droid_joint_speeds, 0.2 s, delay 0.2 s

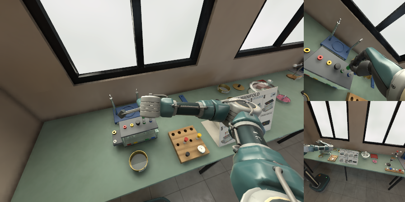R joints 66 41 -78 124 32 -87 72, 503 -52 223, 10 -4 -99, 99 9 9, 0, tips 15 42 124, 24 48 125, 6 49 125, -10 40 62, -21 40 56. Torso joints 781. Base. Head -12 46. Camera 127 -20 704, 68 -14 -72, -21 -98 0

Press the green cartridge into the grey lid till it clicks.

[0.07, -0.02, 0.06, 0.02, 0.10, -0.07, -0.03, 1.00, 0.000, 0.000, 0.000, 0.000, 0.000, 0.000, 0.000, 0.000, 0.000, 0.000, 0.000, -0.005, -0.003, -0.001, -0.009, -0.002, 0.000, 0.000, 0.00, 0.00, 0.00]
